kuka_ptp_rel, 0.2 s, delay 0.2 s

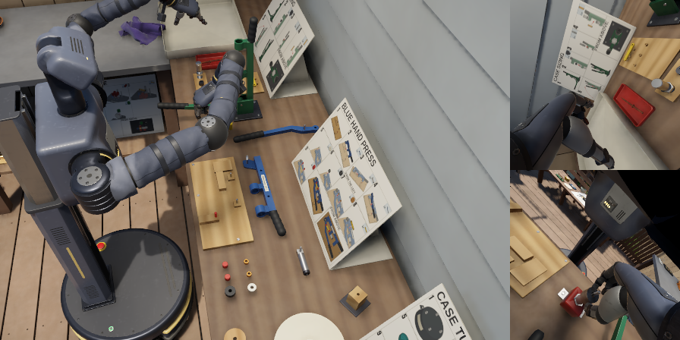R joints 95 -10 -90 55 129 -110 -114, 432 103 109, -1 1 -100, -99 -11 1, 16, tips 15 24 124, 15 68 126, 6 44 74, -10 40 66, -21 39 60. L joints -39 88 61 100 75 -71 -16, 490 575 192, 12 43 -90, -97 26 0, 70, tips 15 12 123, 16 -102 125, 6 -43 75, -10 -40 66, -22 -39 59. Torso joints 607. Base. Camera 217 -1043 1172, 21 62 -75, 95 -31 1

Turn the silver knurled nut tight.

R: PTP_REL {A1 -0.02, A2 -0.16, A3 -0.01, A4 -0.24, A5 -0.03, A6 -0.06, A7 -0.06}
R: GRIP(0.0)
R: SET_thumb({thumb_x 0.7, thumb_y 10.6, thumb_z -2.4})
R: SET_index({index_x 1.9, index_y -11.8, index_z -3.7})
R: SET_middle({middle_x 0.6, middle_y 0.4, middle_z -2.3})
R: SET_ring({ring_x 0.0, ring_y 0.1, ring_z -2.7})
R: SET_little({little_x 0.5, little_y 0.1, little_z -3.0})
L: PTP_REL {A1 -0.04, A2 -0.01, A3 -0.04, A4 -0.13, A5 0.05, A6 0.10, A7 -0.10}
L: GRIP(70.2)
